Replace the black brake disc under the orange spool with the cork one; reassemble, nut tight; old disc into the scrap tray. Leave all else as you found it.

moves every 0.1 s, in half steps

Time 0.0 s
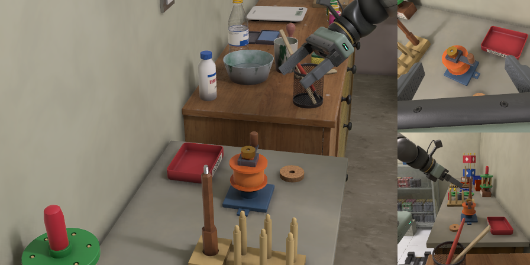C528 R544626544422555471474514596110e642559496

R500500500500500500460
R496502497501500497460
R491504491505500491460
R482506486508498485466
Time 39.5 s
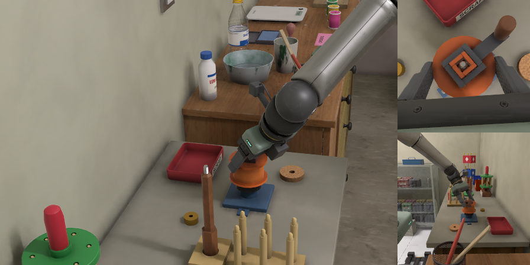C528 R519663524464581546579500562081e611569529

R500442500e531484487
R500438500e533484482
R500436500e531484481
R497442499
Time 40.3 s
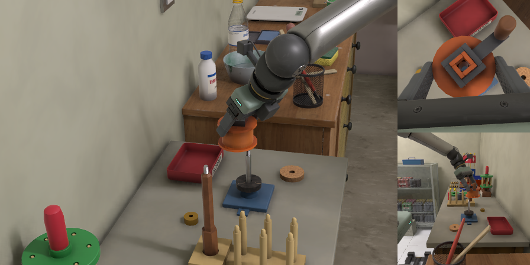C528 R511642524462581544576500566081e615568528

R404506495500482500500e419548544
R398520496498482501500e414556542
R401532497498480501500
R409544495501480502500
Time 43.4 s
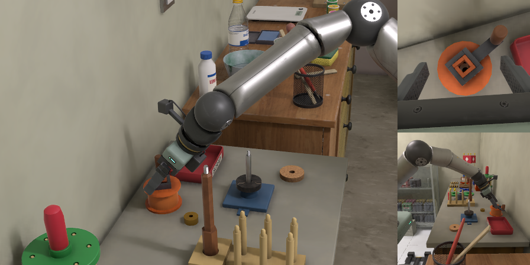C528 R472671522448581528547500588092e580596542

R544452503
R571464503500502500500
R591478505499504498500e573446504
R600490505499504498500e578448500
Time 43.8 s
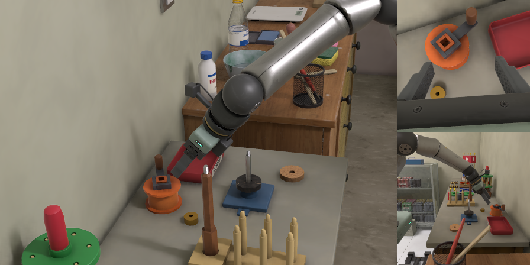C528 R489664523449581529549500587083e593585543

R603500506499504498500e581448492
R603508506499504498500e577452485
R598522505499504498500e570458479
R591534505500504500500e557466476
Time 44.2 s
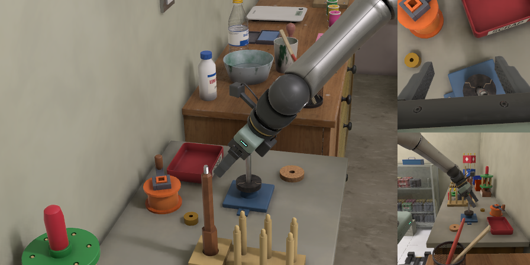C528 R511667524450581530552500586083e610574539

R563546502e525484488
R537552502499502498500e495502503
R516546501e480512510
R506532499
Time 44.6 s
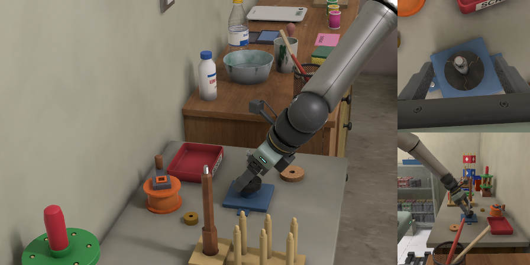C528 R518676524450581531553500585083e612573539

R500518500
hold
hold
hold
hold
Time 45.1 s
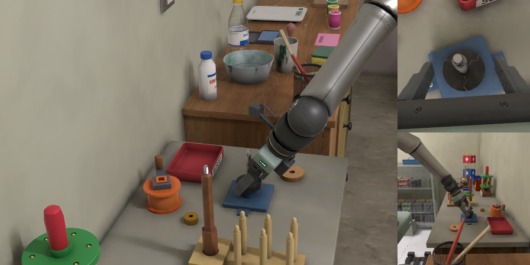C528 R518678524450581531553500585083e610574539

R500500500500500500495
hold
R500500500500500500495
hold
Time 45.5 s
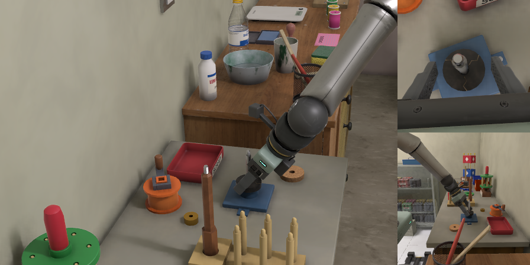C528 R518678525450581531553500585073e610574539

R500500500500500500495
hold
R500500500500500500495
hold
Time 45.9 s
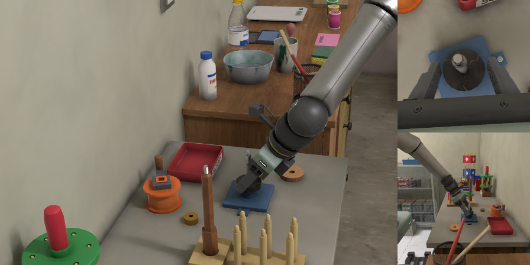C528 R518678525450581531553500585063e610574539

R500500500500500500495
hold
R500500500500500500495
hold
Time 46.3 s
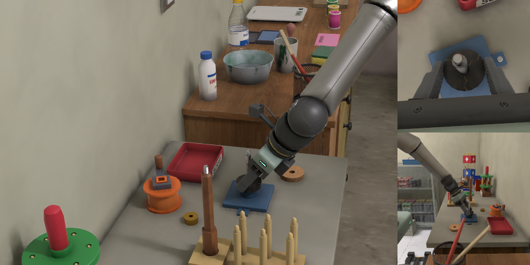C528 R518678524450581531553500585054e610574539

R500500500500500500495
hold
R500500500500500500495
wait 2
R500484500
R500466500
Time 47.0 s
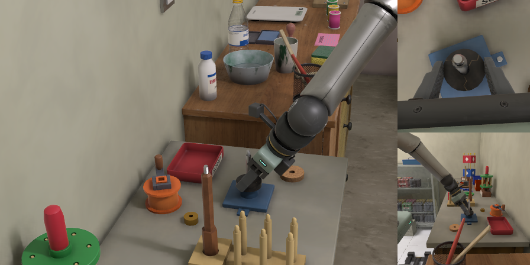C528 R518677524450581531553500585054e611573539

R500450500
R500442500e537480480
R500438500e537484484
R498438501e535486485
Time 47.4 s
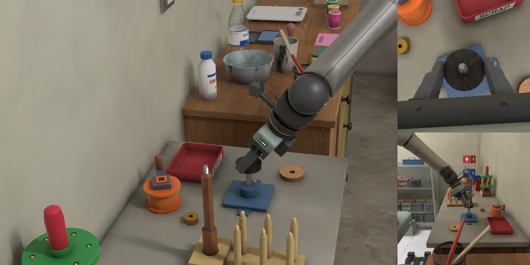C528 R518664525450581531553500585054e619569534

R500440500e531488487
R498444501e525492492
R488456512500502500500e512500503
R477470527500504500500e494508516
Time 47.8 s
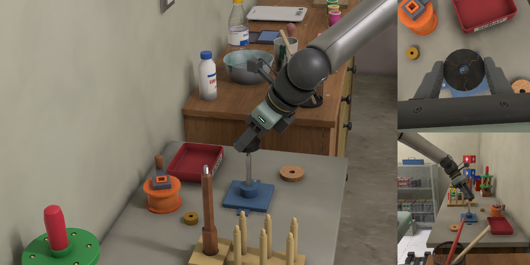C528 R517652526451581531553500585054e625567533

R458482547500504500500e475518530
R444492563500506500500e460528542
R436504574500506500500e451536546
R437512575501506502500e449540545
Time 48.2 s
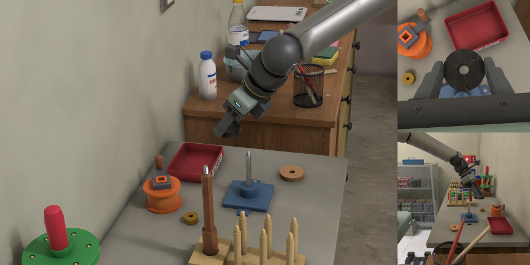C528 R506650538453582532557500582054e617573542

R436524574501506502500e445544542
R438536570501506502500e443548539
R444550563501506502500e446550535
R452562557501508502500e448550530
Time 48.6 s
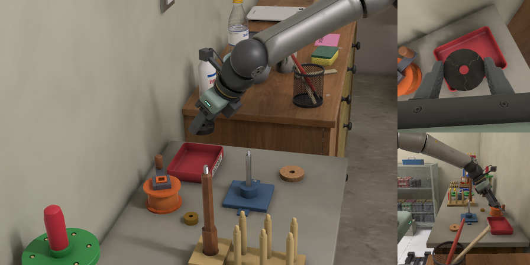C528 R493658554454582535561500580054e605584551

R465568542501506502500e455544522
R478566524501504502500e465536515
R490550512
R495532504500502500500
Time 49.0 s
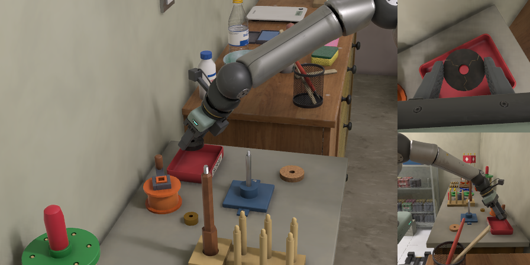C528 R487672560455581537563500577054e597592555

R500516500
hold
hold
hold
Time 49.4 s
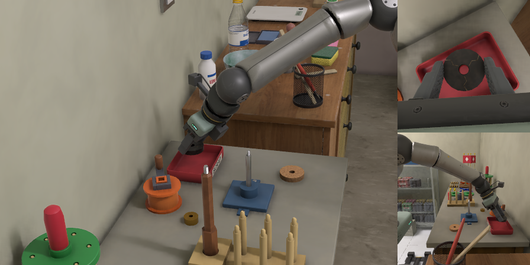C528 R487674560455581537564500577054e596593555

R500516500
R500534500
R499544498
R500544500
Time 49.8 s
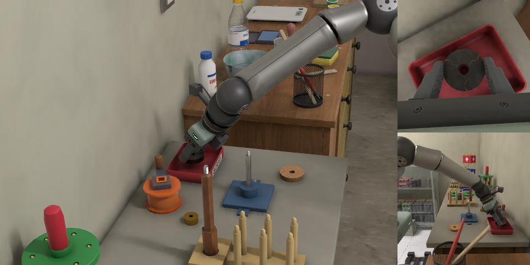C528 R487682560455581537564500577054e594595555

R500534500
R500520500e495512507
R500508500
hold
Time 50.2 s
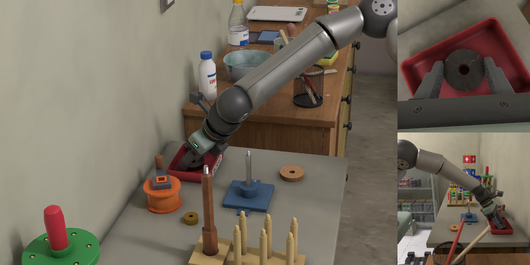C528 R487685560455581537564500577054e592597556

hold
hold
R500500500500500500514
hold
hold
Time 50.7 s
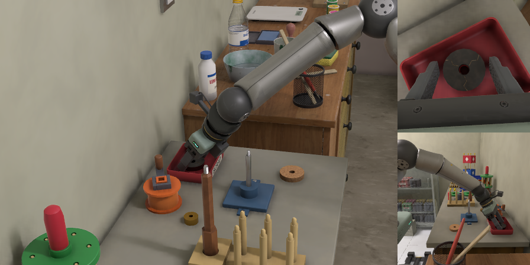C528 R487685560455581537564500577068e592597556

hold
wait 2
R502482499
R505462497500502500506
R520440495500504500500
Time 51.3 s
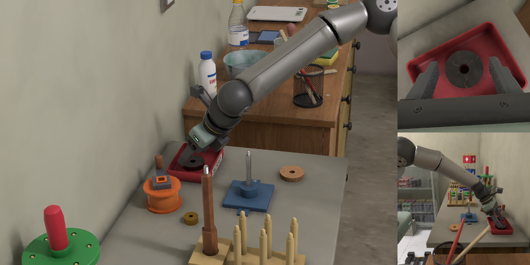C528 R488680560455581538565500576074e594595555

R540428491499504498500e547452486
R565430484499504498500e565442482
R583444479499504498500e577436471
R596460473498504496500e582436462
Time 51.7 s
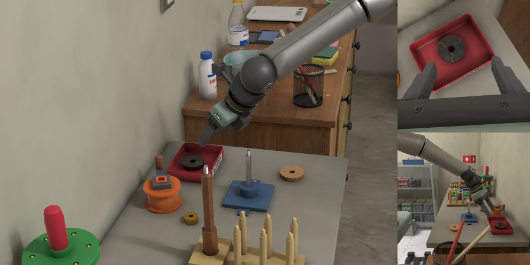C528 R503666556457582538567500574074e607582551

R603474474496506497500e583440455
R605488473e583444446
R607500472499504498500e578448437
R607514472498506496500e569454431
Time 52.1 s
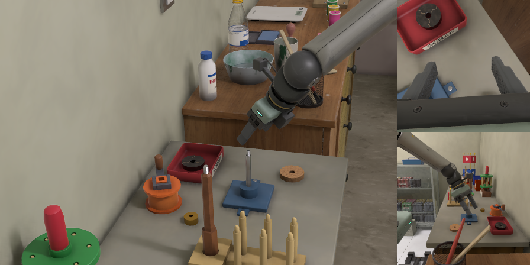C528 R526664550459583539570500572074e625569538

R603528474498506496500e557462425
R587544478498504496500
R565552484498504496500
R538546491
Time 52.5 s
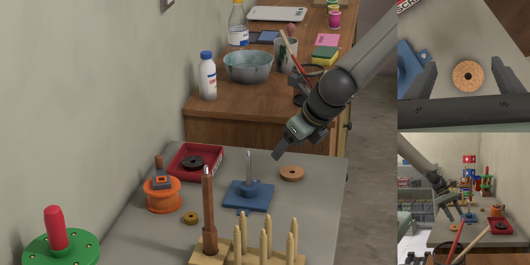C528 R544673546462584540572500569074e633563525

R517534494
R504520498
R500506500498502501500
hold
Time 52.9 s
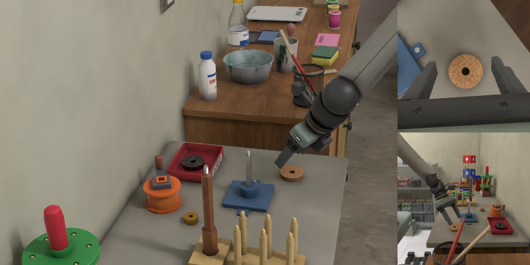C528 R545676546462584539573500569074e631564526

R501500502500500500500
hold
hold
R500510500
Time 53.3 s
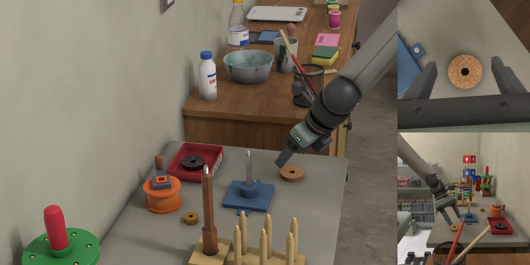C528 R545677546462584539572500569074e631564526

R502524499
R500536500
R499540498
R499532498
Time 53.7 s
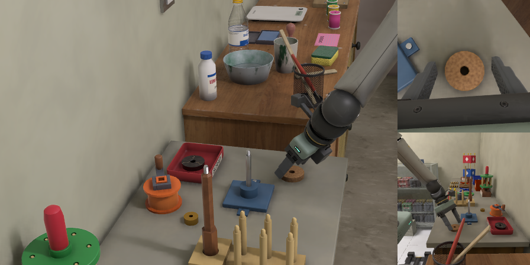C528 R545684546462584539572500569074e627567533

R502520499
R500510500
R500504500
hold
hold
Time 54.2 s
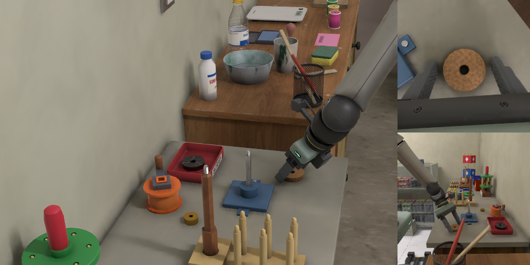C528 R545686546462584539572500569074e625569536

R500500500500500500495
hold
R500500500500500500495
hold
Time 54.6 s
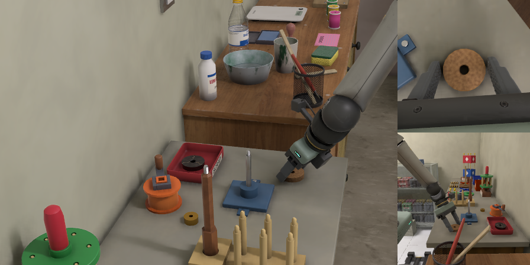C528 R545686546462584539572500569064e625569536

R500500500500500500495
hold
R500500500500500500495
hold
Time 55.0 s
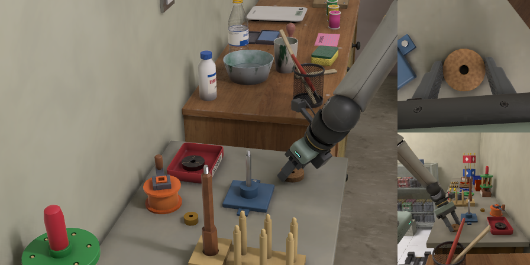C528 R545686546462584539572500569056e625569536

R500500500500500500495
hold
R500500500500500500495
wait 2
R500482500
R500462500500498500500e528478457
R496438497500494500500e542468431
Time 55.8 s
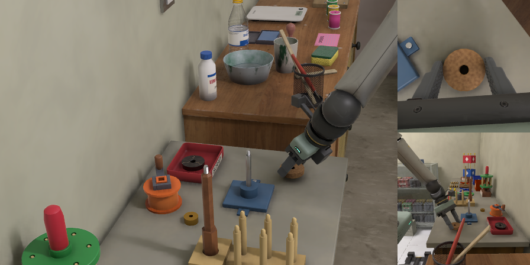C528 R545682545462584539572500570056e628566532

R491420495499490498500e548464401
R482416486499488498500e543474419
R475422481500488500500e540494483
R465424473500488500500e535506530
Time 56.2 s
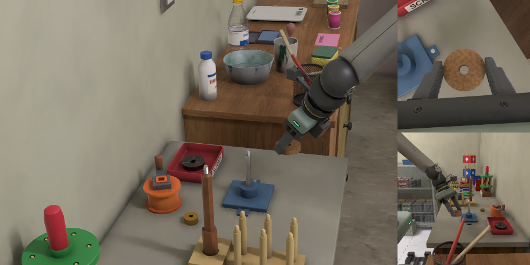C528 R541665543460584536566500575056e637561518

R452424461500488500500
R437438448500488500500
R428456444500486500500
R428476444501486502500
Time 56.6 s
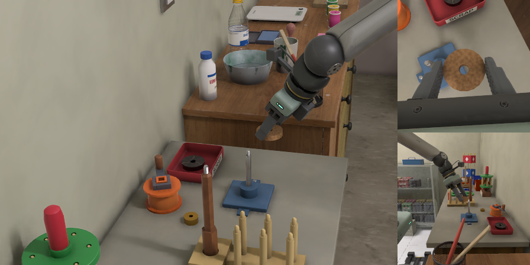C528 R528651532457584532558500581056e635562522

R438500450501490502500
R453516463499492503500e450506502
R475524481e470506506
R495520494500498500500e485504505
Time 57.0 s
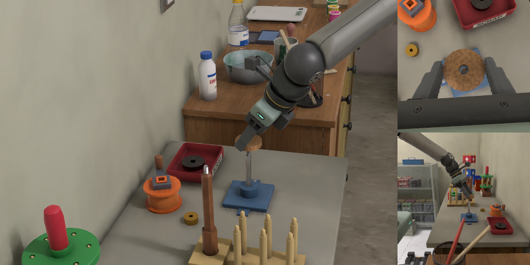C528 R518653525454584529553500585056e625563522

R499512498
hold
hold
hold
R501504502
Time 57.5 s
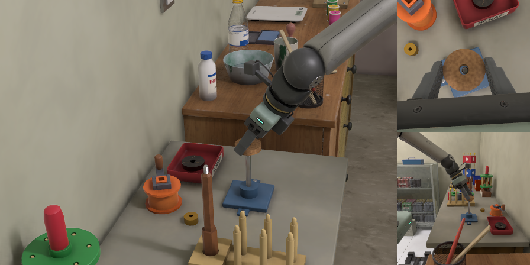C528 R518655524454584529553500585056e624564522

R501510502
R500514500
R501516497
R500516500
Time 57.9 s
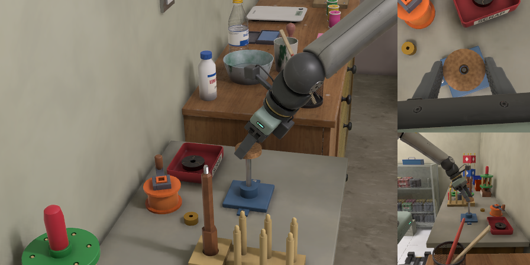C528 R518658524454584529553500585056e623564523

R500514500
hold
R500502500
hold
hold
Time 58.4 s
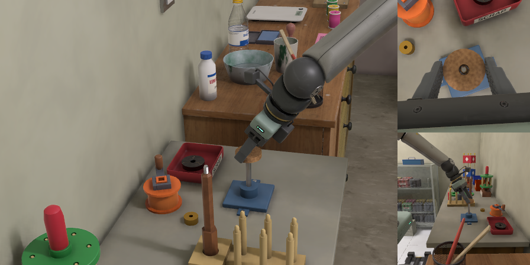C528 R518659524454584529553500585056e622564523

R500514500
R500528500
R500538500
R500544500
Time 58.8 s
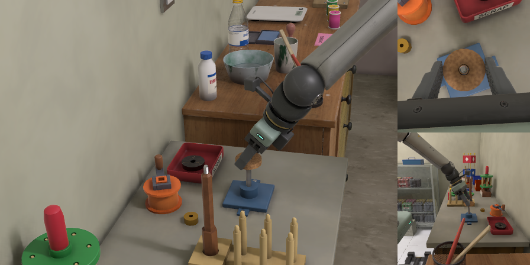C528 R518665524454584529553500585056e619566525

R500548500
R502546499
R500538500
R500532500
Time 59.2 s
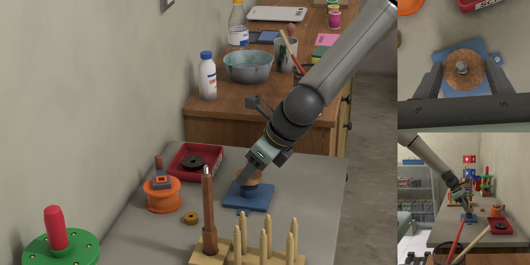C528 R518675524454584529553500585056e613568528

R500522500
R500514500
R500506500
hold
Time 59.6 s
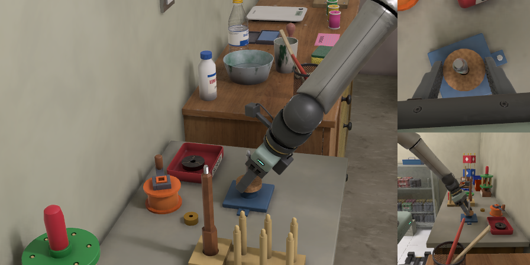C528 R518678524454584529553500585056e610570529

hold
hold
R500500500500500500516
hold
hold
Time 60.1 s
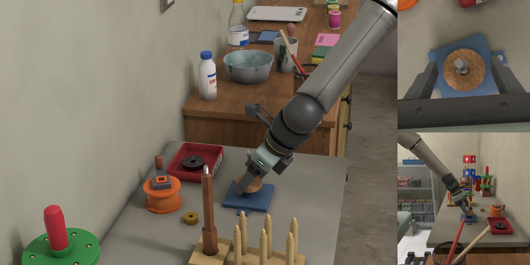C528 R518678524454584529553500585072e610570529

hold
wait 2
R500486500
R496468500500500500527
R478452500501498502500e517494498
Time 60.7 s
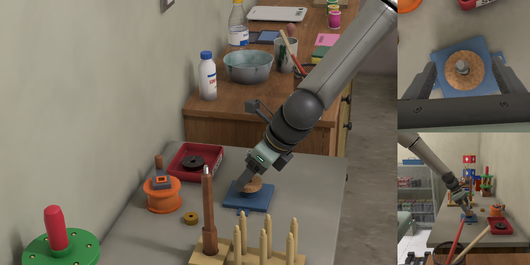C528 R518675524454584529553500585090e612568528

R457444499501496502500e504502509
R435448498501498502500e480514519
R417458494502496504500e455526526
R406470495
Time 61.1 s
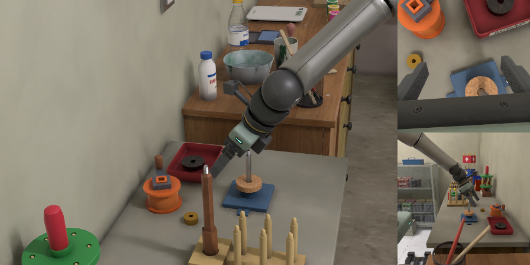C528 R504664524452583529551500586099e608571532

R404480495502496504500
R403492496502496504500
R404498495502496504500
R413506496
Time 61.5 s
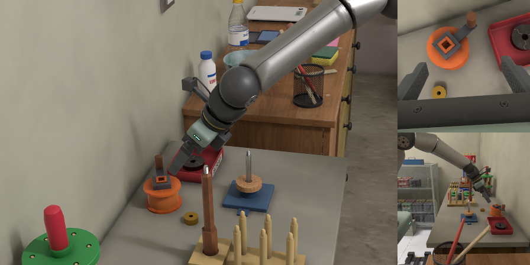C528 R483661523450582528548500587099e592581535

R429510497502498504500e443546506
R453514499e462534505
R476516501501498502500
R490510498
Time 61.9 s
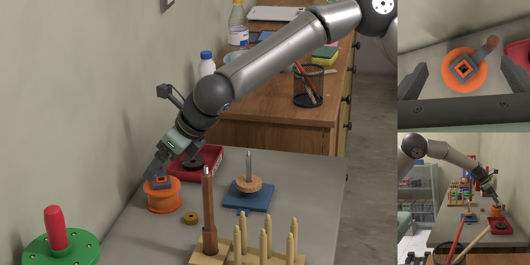C528 R472664522449581528547500588099e583589536

hold
hold
hold
R500516500
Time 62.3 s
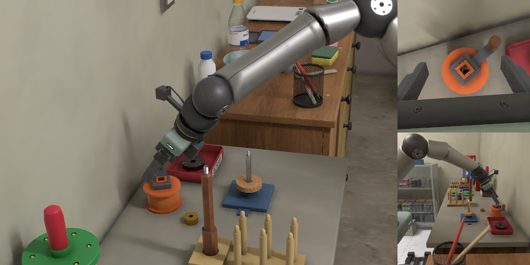C528 R471665522448581528547500588099e583589536

R500532500
R500548500
R500552500
R500544500
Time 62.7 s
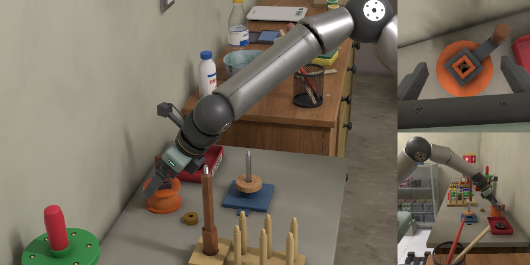C528 R471675522448581528547500588099e580592536

R500532500
R500516500
hold
hold
R500500500
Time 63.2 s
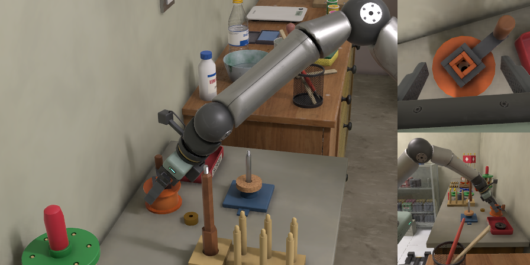C528 R471678522448581528547500588099e579593536

R500500500500500500495
hold
R500500500500500500495
hold
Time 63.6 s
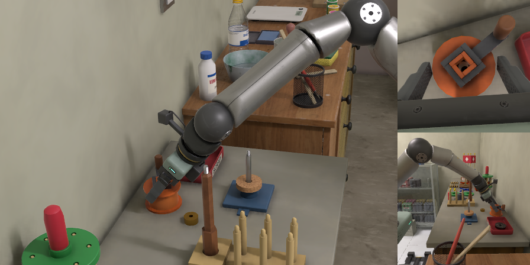C528 R471678522448581528547500588089e579593536

R500500500500500500495
hold
R500500500500500500495
hold
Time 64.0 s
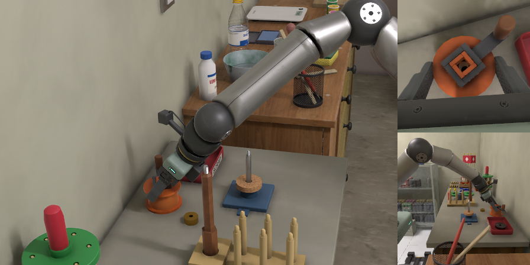C528 R471678522448581528547500588081e579593536

R500500500500500500495
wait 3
R500482500500502500500
R502462499500504500500
R509436500500510500500e518478496
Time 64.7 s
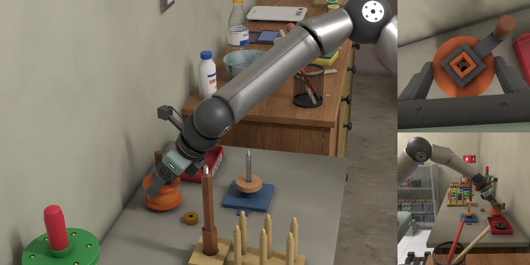C528 R472674522449581529548500587081e580592535

R516418501499514498500
R532408502499518498500
R548410503500520500500
R566420503500520500500
